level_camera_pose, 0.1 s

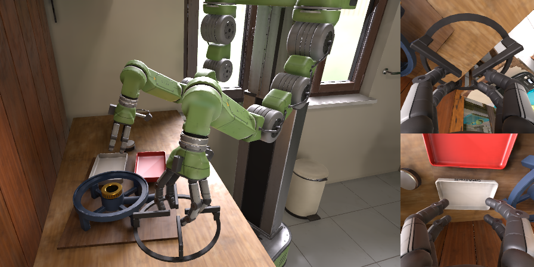R -276 461 838, -30 95 -7, 22 -1 -98, 68, tips 18 -42 147, 18 42 147, -18 41 147, -18 -41 147. L -33 421 460, -18 95 -25, 80 -1 -59, 43, tips 18 29 146, 18 -30 146, -18 -31 146, -18 29 146. Base. Camera 582, 2 44 90, 100 -4 0
R431615459470595493522499402068t500500500i500500500m500500500r500500500 L492605365482595475580499441043t500500500i500500500m500500500r500500500 B500500500

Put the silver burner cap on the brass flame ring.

R429619473471595495517500402068 L492605365482595475581499441028t502473490i493544476m493545477r493457478
